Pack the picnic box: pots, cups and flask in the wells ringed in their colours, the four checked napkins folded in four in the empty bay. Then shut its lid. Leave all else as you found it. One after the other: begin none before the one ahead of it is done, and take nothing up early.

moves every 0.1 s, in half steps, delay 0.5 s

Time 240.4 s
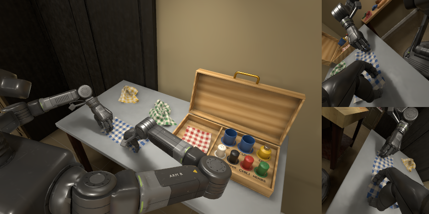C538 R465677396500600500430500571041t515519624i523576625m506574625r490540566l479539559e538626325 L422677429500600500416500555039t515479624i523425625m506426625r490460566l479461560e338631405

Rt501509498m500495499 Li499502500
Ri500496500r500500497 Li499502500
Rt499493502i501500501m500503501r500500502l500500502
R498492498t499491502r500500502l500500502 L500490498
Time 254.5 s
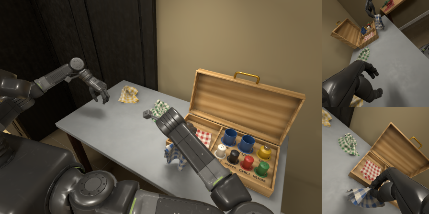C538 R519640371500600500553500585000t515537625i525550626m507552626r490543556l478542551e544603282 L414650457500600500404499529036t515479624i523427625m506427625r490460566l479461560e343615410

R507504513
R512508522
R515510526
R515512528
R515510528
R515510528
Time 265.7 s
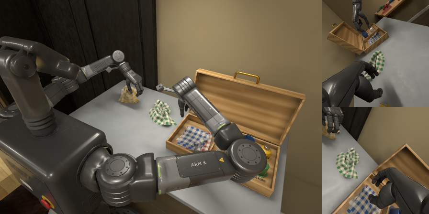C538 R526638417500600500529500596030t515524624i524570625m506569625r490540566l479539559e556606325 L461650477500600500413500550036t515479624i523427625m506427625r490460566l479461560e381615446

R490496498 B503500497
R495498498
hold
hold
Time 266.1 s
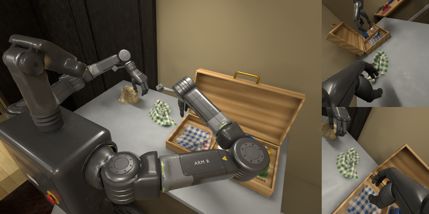C538 R526637416500600500529500596030t515524624i524570625m506569625r490540566l479539559e558606326 L468650479500600500415499552036t515479624i523427625m506427625r490460566l479461560e387615451

hold
hold
L505502491500502500500t500502500i500498500m500498500
L509504482t500508500i500493500m500493500
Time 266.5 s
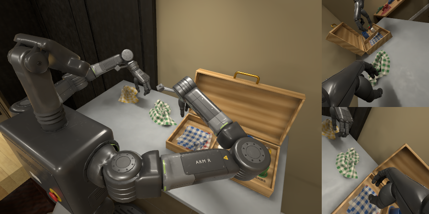C538 R526637417500600500529500596030t515524624i524570625m506569625r490540566l479539559e559606326 L471650479500600500415499553036t515479624i523427625m506427625r490460566l479461560e390615452

L518510469500506500500t500513500i500487500m500487500
L525516456500508500500
L536524442500512500500t500507500
L542526435500512500500
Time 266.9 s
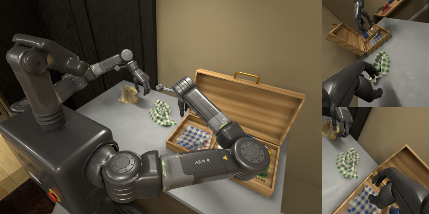C538 R526637417500600500529500596030t515524624i524570625m506569625r490540566l479539559e558606326 L470650479500600500415500553036t515479624i523427625m506427625r490460566l479461560e390615452

L546530431500512500500
L545530429499514498500
L544536430499514498500e533518490
L541538438500512500500
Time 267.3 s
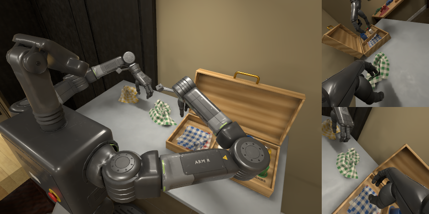C538 R526637417500600500529500596030t515524624i524570625m506569625r490540566l479539559e558606326 L474653474500600500417499556058t515489625i523416626m506416625r490460566l479461560e391617452

L531542454500508500500
L517546472500506500500
L507538488
L502526495
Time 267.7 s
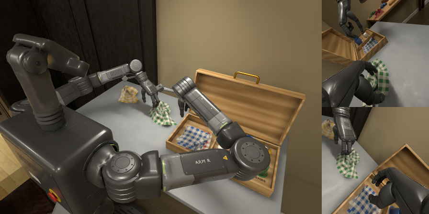C538 R526637417500600500529500596030t515524624i524570625m506569625r490540566l479539559e558606326 L484659460500600500423500564063t515492625i523414625m506414625r490460566l479461560e397622450

L499512498
hold
hold
hold
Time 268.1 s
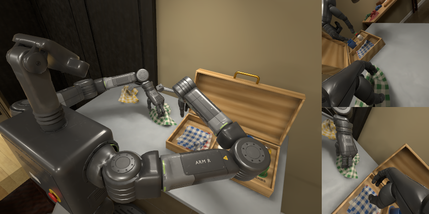C538 R526638416500600500529500596030t515524624i524570625m506569625r490540566l479539559e558606326 L491668450499600500428499569063t515492625i523414625m506414625r490460566l479461560e402626448

L498502501
L498510501
L498516501
L498518501
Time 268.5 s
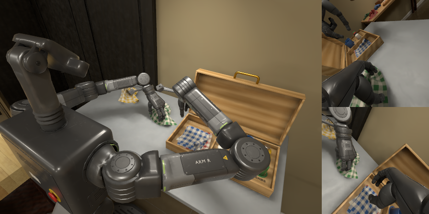C538 R526637417500600500529500596030t515524624i524570625m506569625r490540566l479539559e558606326 L491672449499600500428499569063t515492625i523414625m506414625r490460566l479461560e403628447

L498514501
L497512499
L497506499
L497502499
hold
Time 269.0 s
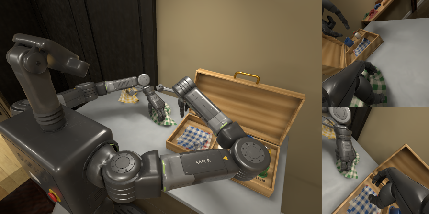C538 R526637417500600500529500596030t515524624i524570625m506569625r490540566l479539559e558606326 L491674449499600500428499569063t515492625i523414625m506414625r490460566l479461560e403629447

hold
L488502495500500500500m501499500
L480502490
L468502484
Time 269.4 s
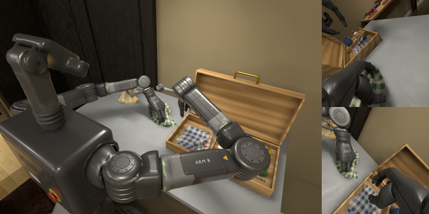C538 R526637416500600500529500596030t515524624i524570625m506569625r490540566l479539559e558606326 L492677450500600500428500569063t515492625i523414625m506414625r490460566l479461560e403630446

L462500481i501500500
L458500478e455500508
L458502478
L456500479i500501500m500501501
L456500477
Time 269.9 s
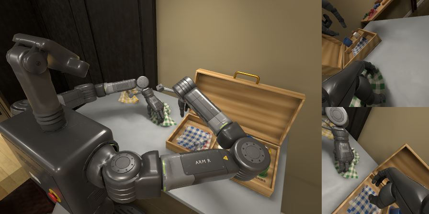C538 R526638417500600500529500596030t515524624i524570625m506569625r490540566l479539559e558606326 L489677448500600500428500569064t515492625i523414625m507414625r490460566l479461560e401631447

L457502476
L457502476
L458502478
L456502479
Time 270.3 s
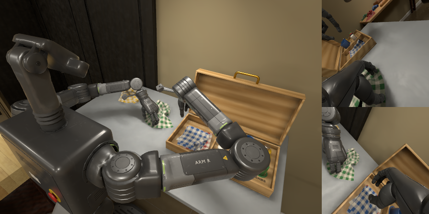C538 R526638417500600500529500596030t515524624i524570625m506569625r490540566l479539559e558606326 L481677444500600500428500569064t515492625i524414625m507414625r490460566l479461560e392631448

L456502479m499500500
L458502478
L466502481m500499500
L475500485
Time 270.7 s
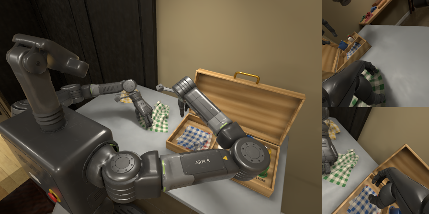C538 R526637417500600500529500596030t515524624i524570625m506569625r490540566l479539559e558606326 L473677440501600500428500569063t515492625i524414625m507415625r490460566l479461560e383632448

L485500492
hold
hold
hold
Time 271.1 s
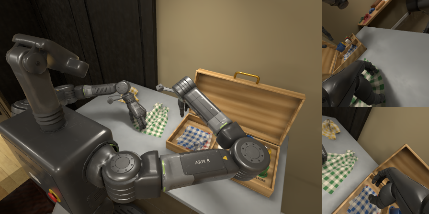C538 R526637417500600500529500596030t515524624i524570625m506569625r490540566l479539559e558606326 L465677435501600500428500569063t515492625i524414625m506415625r490460566l479461560e374633448

R495498498500496500500t500496500i500504500m500505500 Li500499500
R491500500500492500500 L497496499
R487502500500488500500t500496500 L497492499
R480504501500484500500 L497488499
R474504502500478500500 L498484501
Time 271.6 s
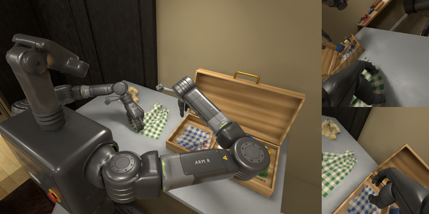C538 R526638417500600500529500596030t515524624i524570625m506569625r490540566l479539559e558606326 L463677434500600500428500569063t515492625i524414625m506414625r490460566l479461560e371633447

R471506501500472500500 L498482501500502500500i500501500
R470508501500470500500 L499480503500504500500
R470510501500470500500 L497480504500504500500
R468508502501468502500 L495480507500506500500
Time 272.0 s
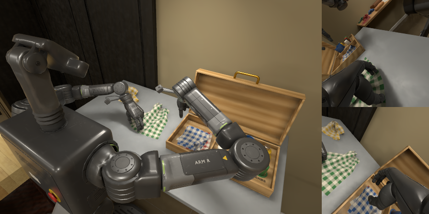C538 R524638417500600500523500597038t515520624i524573625m507574625r490540566l479539559e558606326 L463676434500600500428500569064t515492625i524414625m506414625r490460566l479461560e371633447

R468508502501468502500 L494482510500508500500e503486505
R468508502500470500500 L494486510500510500500
R468508502500470500500 L492490511500512500500
R468508502500468500500 L493492512500512500500
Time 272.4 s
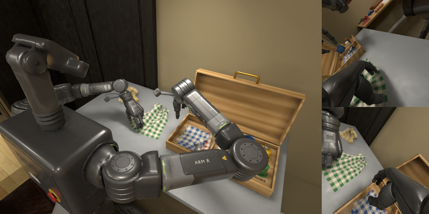C538 R518640417501600500503500600039t515520624i524574625m507574625r490540566l479539559e558608327 L462673435500600500429500571063t515492625i524414625m506414625r490460566l479461560e371631448

R468508502500468500500 L493492512500512500500
R468510502500470500500 L491492513500512500500
R470512501501470502500e494504516 L491494513500514500500
R470518499501470502500 L491498513500514500500
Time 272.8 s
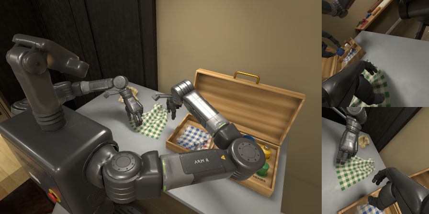C538 R512642418500600500480500598039t515520624i524574625m507574625r490540566l479539559e558610329 L461670437500600500434500575063t515492625i524414625m506414625r490460566l479461560e372629449

R470522497500470500500 L493500512500512500500
R470526497500468500500 L492502511500512500500
R471528496500468500500 L494502510500512500500
R473530495500470500500 L494504510500510500500
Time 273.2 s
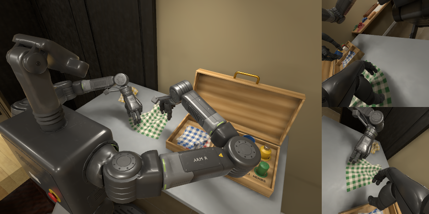C538 R505644419500600500459500591039t515520624i524574625m507574625r490540566l479539559e557612332 L460669440500600500441500580063t515492625i524414625m506414625r490460566l479461560e373628449

R473530495500470500500 L494504510500510500500
R471530496500470500500 L493504508500508500500
R471530496502468499500 L495502507501508502500
R473536495500470500500 L496502506501506502500
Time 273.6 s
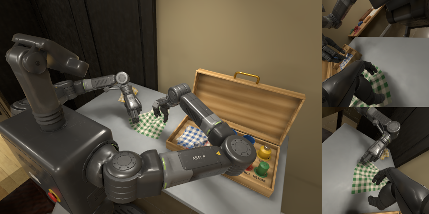C538 R499650419500600500439500579039t515520624i524574625m507574625r490540566l479539559e556614335 L458669443500600500449500586063t515492625i524414625m506414625r490460566l479461560e374628449

R476542496500472500500 L497500504502506499500
R480548496500480500500 L497500504
R488548497500488500500 L495500503500504500500
R495540498500494500500e496514502 L496500502
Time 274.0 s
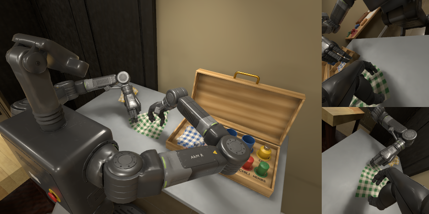C538 R494656418500600500423500564039t515520624i524574625m507574625r490540566l479539559e554618339 L457670445500600499454501589063t515492625i524414625m506414625r490460566l479461560e376628449

R497526499 L498500501500502500500
R497510499 L500498500
hold
hold
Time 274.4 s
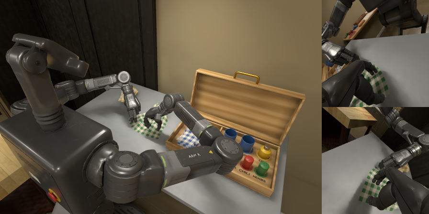C538 R489666418500600500413500549039t515520624i524574625m507574625r490540566l479539559e551623343 L457671446500600500457500591063t515492625i524414625m506414625r490460566l479461560e376628449

R499498498
hold
hold
hold
